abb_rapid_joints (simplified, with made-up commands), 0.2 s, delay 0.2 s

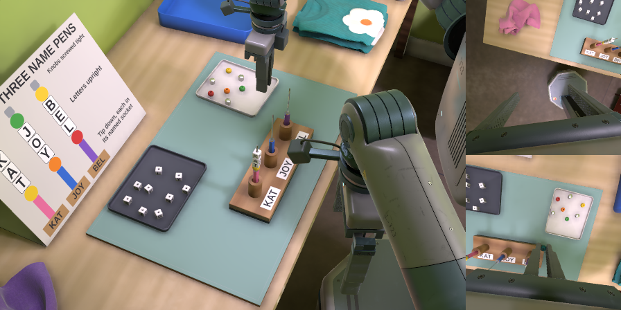R joints 114 49 -113 127 -81 78 -85, 478 -239 141, 0 -1 -100, -37 -93 1, 15. L joints 132 62 -94 133 127 -101 73, 364 299 332, 0 0 -100, 0 -100 0, 128. Torso joints 625. Base. Camera 513 771 1098, 2 -64 -77, -100 -3 0
T_ROB_R: MoveAbsJ [113.8,49.4,-113.0,127.4,-80.7,77.6,-84.7], v10, fine, tool0;
T_ROB_R: g_MoveTo 14.5;
T_ROB_L: MoveAbsJ [131.7,62.4,-93.8,132.7,127.1,-100.8,73.3], v10, fine, tool0;
T_ROB_L: g_MoveTo 128.0;
Set_torso [624.7];
Set_base [0.0,0.0,0.0];

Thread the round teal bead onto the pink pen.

T_ROB_R: MoveAbsJ [116.7,30.1,-106.1,119.3,-70.7,77.5,-76.0], v400, fine, tool0;
T_ROB_R: g_MoveTo 12.7;
T_ROB_L: MoveAbsJ [131.8,62.5,-93.8,132.7,127.1,-100.8,73.3], v10, fine, tool0;
Set_base [0.0,0.1,0.0];
